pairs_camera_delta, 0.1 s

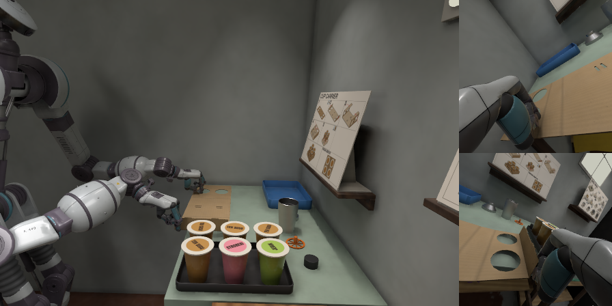R -203 286 991, 34 93 13, 84 -24 -49, 0, tips 29 54 100, 26 59 154, 8 54 93. L -161 211 1439, 34 84 42, -85 47 -24, 0, tips 30 -54 100, 26 -59 153, 8 -55 93. Base. Camera 1335, 2 -98 -22

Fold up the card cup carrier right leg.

R: position x=+12 y=-14 z=+2 rotation rx=+0.8 ry=-0.9 rz=-1.5 thumb thumb_x=+0 thumb_y=+0 thumb_z=+0 index index_x=+0 index_y=-1 index_z=+0 middle middle_x=+0 middle_y=+0 middle_z=+0 | L: position x=+0 y=+18 z=+3 rotation rx=-0.5 ry=+0.1 rz=+1.4 thumb thumb_x=+0 thumb_y=+0 thumb_z=+0 index index_x=+2 index_y=+12 index_z=-5 middle middle_x=+0 middle_y=+0 middle_z=+0 | base forward=+0 left=+0 turn_left=+0.0
